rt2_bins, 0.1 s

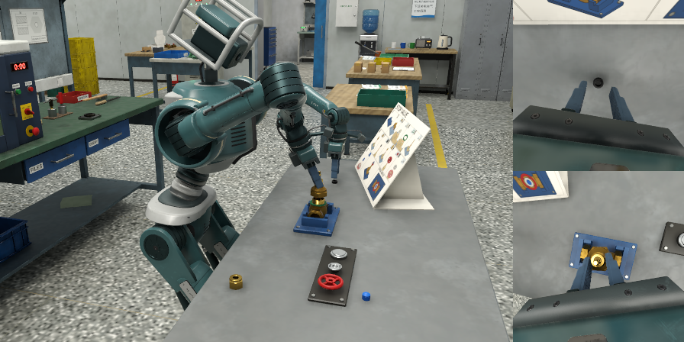R 352 0 947, 37 16 -91, 40 -92 0, 26. L 361 347 861, -1 0 -100, 0 -100 0, 42. Base. Camera 557 -1316 1434, -27 91 -32, 96 28 -1

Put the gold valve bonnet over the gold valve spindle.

0 128 128 126 128 128 128 209 128 128 128 128 128 128 158 128 128 128
